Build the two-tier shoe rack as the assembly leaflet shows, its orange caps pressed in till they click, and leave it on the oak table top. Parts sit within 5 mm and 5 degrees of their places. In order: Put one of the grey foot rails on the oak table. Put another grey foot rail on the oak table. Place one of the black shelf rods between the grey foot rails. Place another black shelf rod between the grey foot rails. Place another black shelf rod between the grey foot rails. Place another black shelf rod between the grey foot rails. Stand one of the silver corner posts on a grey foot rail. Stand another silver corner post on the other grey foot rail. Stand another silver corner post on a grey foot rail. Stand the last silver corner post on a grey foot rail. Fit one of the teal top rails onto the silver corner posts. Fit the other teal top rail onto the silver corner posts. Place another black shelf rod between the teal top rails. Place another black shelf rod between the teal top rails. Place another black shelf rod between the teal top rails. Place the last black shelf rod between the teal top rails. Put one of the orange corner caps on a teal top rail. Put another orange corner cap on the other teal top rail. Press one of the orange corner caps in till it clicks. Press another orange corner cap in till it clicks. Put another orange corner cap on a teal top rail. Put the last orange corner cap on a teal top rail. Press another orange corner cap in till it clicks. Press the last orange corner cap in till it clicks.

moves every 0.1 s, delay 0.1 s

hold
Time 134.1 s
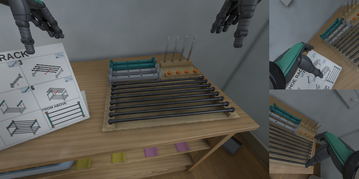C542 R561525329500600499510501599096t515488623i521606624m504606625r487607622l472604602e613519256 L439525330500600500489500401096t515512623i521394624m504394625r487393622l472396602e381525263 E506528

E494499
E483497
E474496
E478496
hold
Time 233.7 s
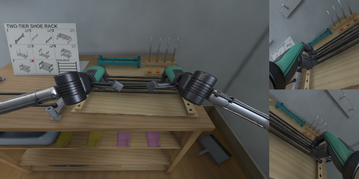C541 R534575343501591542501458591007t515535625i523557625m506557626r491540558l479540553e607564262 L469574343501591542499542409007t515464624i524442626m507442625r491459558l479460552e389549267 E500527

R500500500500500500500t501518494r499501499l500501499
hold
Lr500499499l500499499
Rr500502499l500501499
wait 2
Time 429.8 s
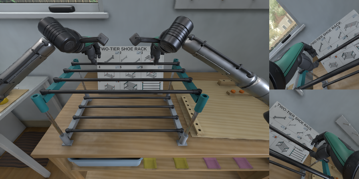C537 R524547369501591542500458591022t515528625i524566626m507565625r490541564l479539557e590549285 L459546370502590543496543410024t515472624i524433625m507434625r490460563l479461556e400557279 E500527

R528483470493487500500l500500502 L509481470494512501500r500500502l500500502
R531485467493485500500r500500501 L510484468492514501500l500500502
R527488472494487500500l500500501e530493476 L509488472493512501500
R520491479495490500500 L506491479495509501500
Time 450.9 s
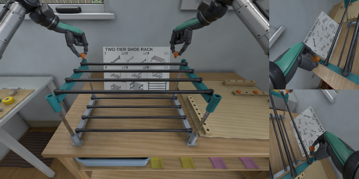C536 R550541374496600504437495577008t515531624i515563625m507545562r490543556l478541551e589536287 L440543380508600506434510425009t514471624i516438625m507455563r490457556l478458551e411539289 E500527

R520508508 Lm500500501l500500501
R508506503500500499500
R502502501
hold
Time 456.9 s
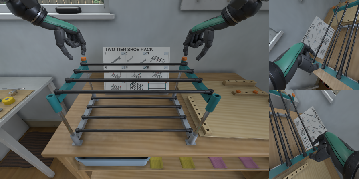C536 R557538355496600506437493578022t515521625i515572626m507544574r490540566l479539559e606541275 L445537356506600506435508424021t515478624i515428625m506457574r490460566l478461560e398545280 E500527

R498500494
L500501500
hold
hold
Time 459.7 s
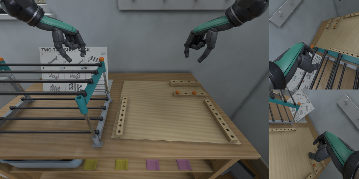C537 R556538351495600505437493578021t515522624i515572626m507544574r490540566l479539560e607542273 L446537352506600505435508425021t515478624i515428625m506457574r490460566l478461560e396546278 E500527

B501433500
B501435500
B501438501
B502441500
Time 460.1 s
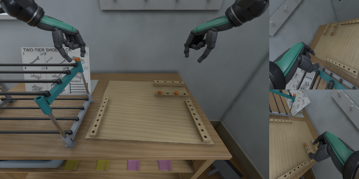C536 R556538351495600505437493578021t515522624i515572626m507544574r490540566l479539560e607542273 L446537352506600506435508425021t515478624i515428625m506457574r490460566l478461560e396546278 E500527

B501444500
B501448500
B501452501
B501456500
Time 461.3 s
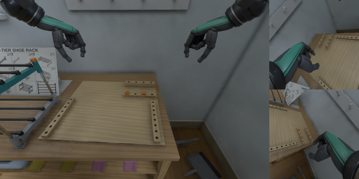C536 R556538351495600505437493578021t515522624i515572626m507544574r490540566l479539560e607542273 L446537352506600506435508425021t515478624i515428625m506457574r490460566l478461560e396546278 E500527

hold
hold
hold
hold
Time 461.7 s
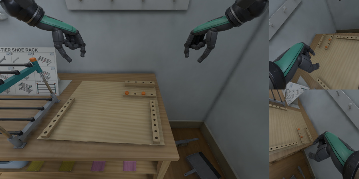C536 R556538351495600505437493578021t515522624i515572626m507544574r490540566l479539560e608542273 L446537352506600506435508425021t515478624i515428625m506457574r490460566l478461560e397546278 E500527

R492509507 L509509507
R482520515 L518520515
R475530522 L525530523
R472534525501500500500 L530534527501500500500
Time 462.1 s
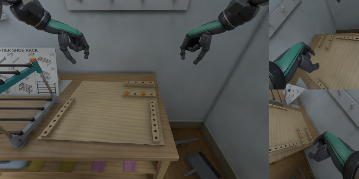C536 R552542354495600505437493578021t515522624i515572626m507544574r490540566l479539560e605543275 L450541355506600506435508425021t515478624i515428625m506457574r490460566l478461560e398548280 E500527

R469535526 L532535528
R469535526501500501500 L533536527502500499500
R469535526 L533536526
R469536527502500501500 L532536527
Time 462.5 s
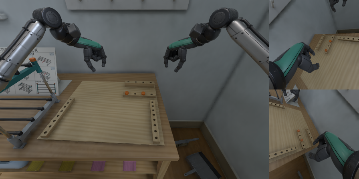C536 R540556365494600505437492577021t515522624i515572626m507544574r490540566l479539560e597548281 L463555366506600506435509425021t515478624i515428625m506457574r490460566l478461560e407553285 E500527

R469536527 L532536528
R469536526 L532536528502501500500
R469536526 L532536527
R470536526 L531537526
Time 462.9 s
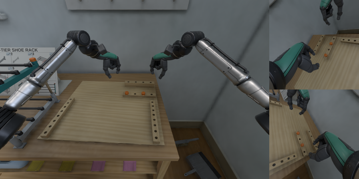C536 R526574377494600506437491577021t515522624i515572626m507544574r490540566l479539560e582554288 L478572379507600507434510425021t515478624i515428625m506457574r490460566l478461560e422557291 E500527

R473540523502501500500 L528540523
R478543518e475509505 L523542519
R488539510 L513539511502500499500
R496531504 L505531504
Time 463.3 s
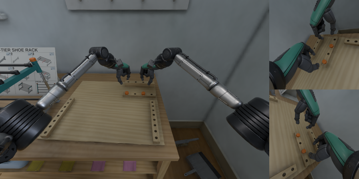C537 R516589385494600507437491577021t515522624i515572626m507544574r490540566l479539560e573556291 L488587387507600507434510425021t515478624i515428625m506457574r490460566l478461560e433558293 E500527

R500517500 L500517501
R500506500 L500506500
R501499500
hold
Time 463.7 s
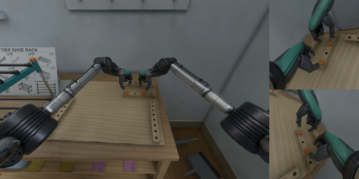C536 R515597387494599508438490578021t515522624i515572626m507544574r490540566l479539560e571559290 L489596389507599509434512426021t515478624i515428625m506457574r490460566l478461560e435561292 E500527

hold
hold
R500508500 L499508499
R500517500500499500500 L499517499499499500500
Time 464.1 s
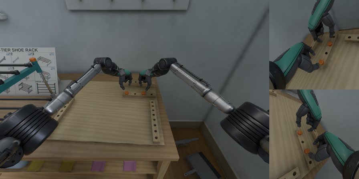C536 R515598387494599508438490578021t515522624i515572626m507544574r490540566l479539560e571560290 L489597389508599509434512426021t515478624i515428625m506457574r490460566l478461560e434562292 E500527

R499521500 L499521500
R499518501t500503500i500496500 L500517501t500498500i500502500
R500516500t500505500i500493500 L499515500t500496500i500504500
R500513499t500505500i500493500 L500513499
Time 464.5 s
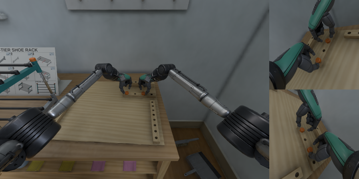C537 R515606387494599508437490577017t516525624i515569626m507544574r490540566l479539560e569562289 L489605389507599508435511425018t515477624i515430625m506457574r490460566l478461560e436564291 E500527

R500508499t500505500i500493500 L500508499t500497500i500504500
Rt499504500i500493500 Lt500497500i500504500
Rt500505500i501493500 L500501500i500504500
Rt500504499i500495498 Lt501497500i500504500
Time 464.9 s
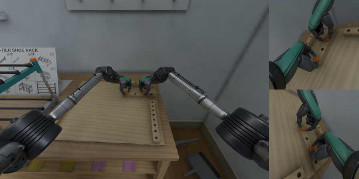C536 R515608387494599508437490577011t515527625i515563626m507544574r490540566l479539560e569563290 L489607389507599508435511425013t515474624i515434625m506457574r490460566l478461560e436565291 E500527

Rt501510497i502489496m500500498r500501498l500500498 Lt500496500i500504500
Rt502517495i503484494m500500497r500500497l501500497 Li500504500
Rt502519494i503483494m500500497r500500497 Lt501500500i500501500
Ri502482494m500500497r500500497l501501497 Lt501494498i501506498m500500499r500500499l501500499
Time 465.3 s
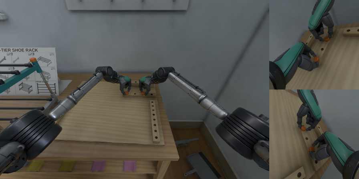C536 R515608387494599508437490577009t515529624i516561626m507544571r490540563l479539557e569563289 L489607389507599508435511425011t515473624i515437626m506457574r490460566l478461560e436565291 E500527

R500500500m500500497r500500497 L500500500t502487497i502512496m500500497r500500497l501500497
R500492500m500500497r500500497l500500498 L500492500t502482495i502516494
R500483500i503482493m500500497r500500497l500500498 L500483500i502515495m500500497r500500497l501500497
R501476499 L497476498i503516495m500500497r500500497e491491502
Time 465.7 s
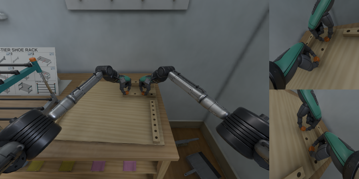C537 R515606387494599508437490577009t515529624i515561626m507544568r491540560l479540554e569563289 L489605389507599508435511425008t515471624i515438625m506457572r490460563l479461557e436565291 E500527

R501475495m500500497r500501497l500501498 L493475495t501489497i502511497m500500497r500500497l501500498e486492501
R502471490 L485471490t501493498i501506498m500500497r500500497l500500498
R503467486m500500497l500501498 L478466486m500500497l500500498
R504462483500500501500m500501498r499501499e521490497 L472462482t501492498i501507498m500500497r500499497l500499498
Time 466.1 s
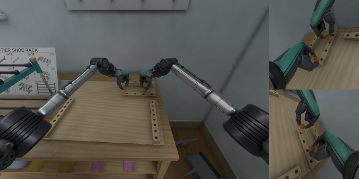C536 R516595384494599508437490577009t515529624i515561626m507544565r491541557l479541552e573560289 L485594386507599508435511425009t515471624i516438625m506456568r490460560l479461554e430562291 E500527

R504460481e521488497 L470460480t501490498i501510498m500500497l500499498
R504459481 L470459480t501488497i501511497m500500497
R504460481r500502499l500501500 L470459481t501487497i502513496m500499498r500499499l500499499
R504460482 L470459482t501485496i502515495l500499499
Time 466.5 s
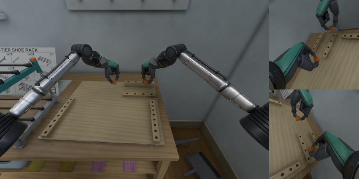C536 R517578377493599509437489577009t515529624i515561626m507545563r490542556l478541551e581556288 L472577378507599509435511425009t515471624i515438625m507456564r490460558l479460552e417561287 E500527

R505460482 L470459481t502484495i503516494m500499499r500499499
R504460482 L470459480r499499499l500499499
R505459482 L470459480
R504460481 L470459481500500500500r500498499
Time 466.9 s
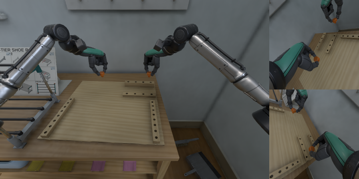C536 R519562369493599508437489577009t515529624i515561626m507545563r490543556l478542551e586551287 L460560370507599509435512425009t515471624i516439625m507455563r490458556l478458551e407556284 E500527

R504460481 L470459481
R504460482e505481500 L471460481
R504462483e504480500 L472462482
R504468486 L477468485t501486496i501513496
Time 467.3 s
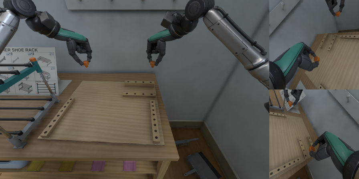C536 R521543361493599508437489577009t515529624i515561626m507545563r490543556l478542551e589542287 L446542362507599509435512425009t515471624i516439625m507455563r490457556l478458551e399548280 E500527

R503476489 L483476489t501488497i501511497
R502488494 L490487494t501493498i500506498
hold
R500500500 Li501507498
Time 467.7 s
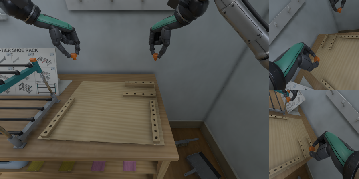C536 R522537358493599508437489577009t515529624i515561626m507545563r490543556l478542551e589540287 L441536359507599509435512425010t515471624i515438625m507455563r490457556l478458551e398546280 E500527

Lm500500501r500500501l501500501
hold
hold
hold
hold
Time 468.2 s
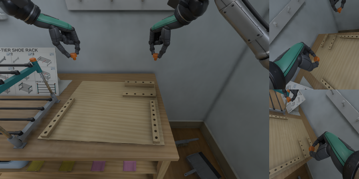C536 R522537358493599508437489577009t515529624i515561626m507545563r490543556l478542551e589540287 L441536359507599509435511425010t515471624i515438625m507455563r490457557l479458551e398546280 E500527

B499502500
B498506500
R499499500t503518495i503483494 B497510500
B496514500
B495518500
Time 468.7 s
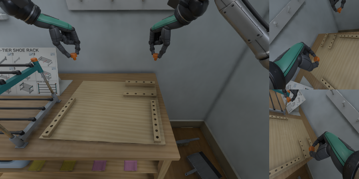C536 R522537358493599508437489577009t515529624i515561626m507545563r490543556l478542551e588540287 L441536359507599509435511425010t515471624i515438625m507455563r490457557l479458551e396545279 E500527

B494522500
B493526500
B492530500
B491534500
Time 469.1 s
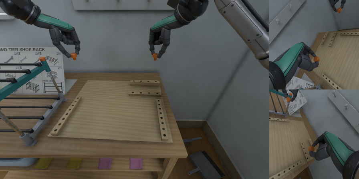C536 R522537358493599508437489577009t516529624i516561626m507545563r490543556l478542551e589540287 L441536359507599509435511425010t515471624i515438625m507455563r490457557l479458551e397545279 E500527

B490537500
B489540499
B488542499
Lt500493499 B487545500
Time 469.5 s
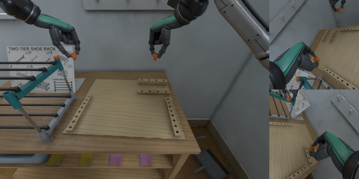C536 R522537358493599508437489577009t516529624i516561626m507545563r490543556l478542551e589540287 L441536359507599509435511425010t515471624i515438625m507455563r490457557l479458551e397545279 E500527

B486548500
B485551500
B485553500
B485555500
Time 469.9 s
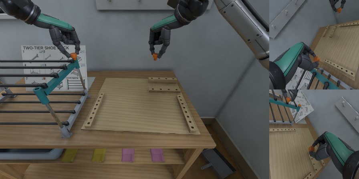C536 R522537358493599508437489577009t516529624i516561626m507545563r490543556l478542551e589540287 L441536359507599509435511425010t515471624i515438625m507455563r490457557l479458551e397545279 E500527

B484557499
B484558499
B483558500
B483559500
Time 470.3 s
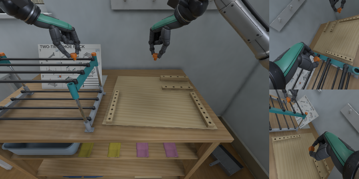C536 R522537358493599508437489577009t516529624i516561626m507545563r490543556l478542551e589540287 L441536359507599509435511425010t515471624i515438625m507455563r490457557l479458551e397545279 E500527

B483560500
B484560500
B483559500
B483559499
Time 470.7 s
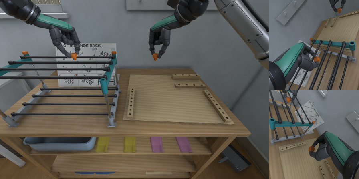C536 R522537358493599508437489577009t516529624i516561626m507545563r490543556l478542551e589540287 L441536359507599509435511425010t515471624i515438625m507455563r490457557l479458551e398546280 E500527

B483559499
B484558500
B484556500
R500500500 B485554500
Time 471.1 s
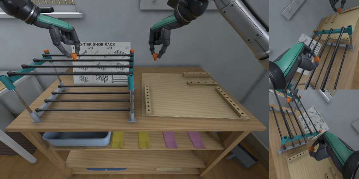C536 R522537358493599508437489577009t516529624i516561626m507545563r490543556l478542551e586540286 L441536359507599509435511425010t515471624i515438625m507455563r490457557l479458551e395546279 E500527

B485552500
B486550500
B487548499
B487546499
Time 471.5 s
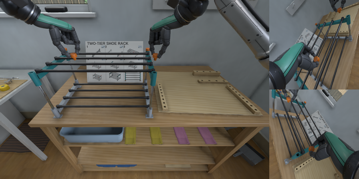C536 R522537358493599508437489577009t516529624i516561626m507545563r490543556l478542551e589540287 L441536359507599509435511425010t515471624i515438625m507455563r490457557l479458551e398546280 E500527

B488543500
B489540500
B490536500
B490533500
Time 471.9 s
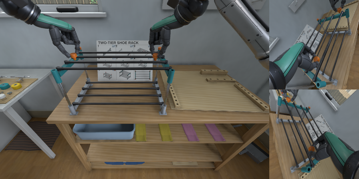C536 R522537358493599508437489577009t516529624i516561626m507545563r490543556l478542551e589540287 L441536359507599509435511425010t515471624i515438625m507455563r490457557l479458551e398546280 E500527

B492529500
B493525500
B494521500
B495518500
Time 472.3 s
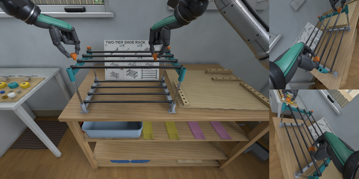C536 R522537358493599508437489577009t516529624i516561626m507545563r490543556l478542551e589540287 L441536359507599509435512425010t515471624i515438625m507455563r490457557l479458551e398546280 E500527

B496514500
B497510500
hold
Rt501519494
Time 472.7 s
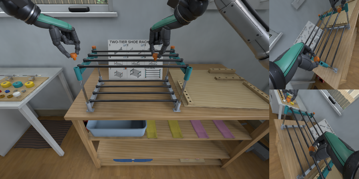C536 R522537358493599508437489577009t516529624i516561626m507545563r490543556l478542551e589540287 L441536359507599509435511425010t515471624i515438625m507455563r490457557l479458551e398546280 E500527

hold
hold
hold
hold
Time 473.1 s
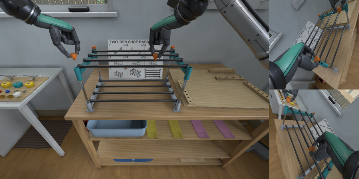C536 R522537358493599508437489577009t515529624i516561626m507545563r490543556l478542551e589540287 L441536359507599509435511425010t515471624i515438625m507455563r490457557l479458551e397546279 E500527

R512501500 L498508501498500500500
R526503501499500499500 L497517503496500501500
R539505502 L498519502496500501500
R545506502498500499500 L499514501
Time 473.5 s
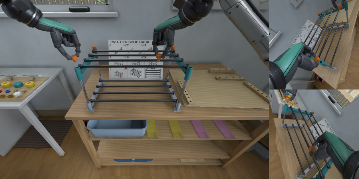C536 R527538358493599508437490577009t515529624i516561626m507545563r490543556l478542551e592540286 L440539359507600506435509425010t515471624i515438625m507455563r490457557l479458551e398547280 E500527

R548507501498500499500 L499508500
R548506501498500499500
R546506501498500499500
R542505502
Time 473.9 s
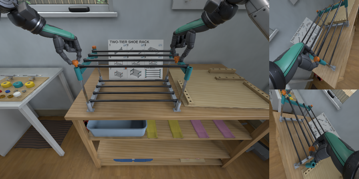C536 R546540358495600505437493577009t515529624i516561626m507545563r490543556l478542551e600542280 L440543360506600504435508425010t515471624i515438625m507455563r490457557l479458551e397548279 E500527

R531508502499500499500
R517509500
R507506500
hold
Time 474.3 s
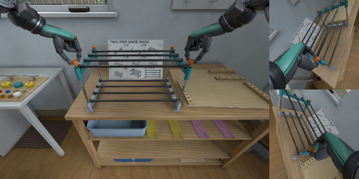C536 R559544359495600504437494577009t515529624i516561626m507545563r490543556l478542551e604544276 L440543360506600504435508425010t515471624i515438625m507455563r490457557l479458551e397548279 E500527

R500500500
hold
hold
R500502500 L500501500499500500500
R500504499 L500503500498500500500
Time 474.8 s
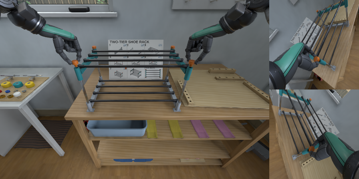C536 R560545359495600504437494577009t515529624i516561626m507545563r490543556l478542551e604544276 L440543360506600504435507425010t515471624i515438625m507455563r490457557l479458551e397548279 E500527

R500504499 L500504500
R500503500 L500504500
R499503500 L500504500
R499503500 L500504500
